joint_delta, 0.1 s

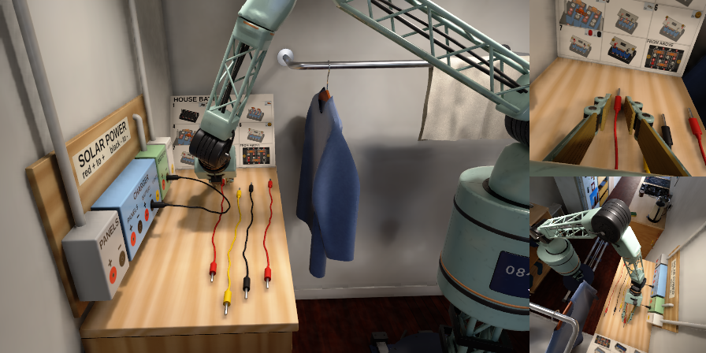R joints 80 55 101 100 -51 -31, -86 -871 30, -73 -26 -63, -34 94 0, 31. Torso joints 195. Base. Camera 935 -405 541, -87 -26 -41, -28 96 -2

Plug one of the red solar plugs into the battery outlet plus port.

R501498500504504494469 B500500500
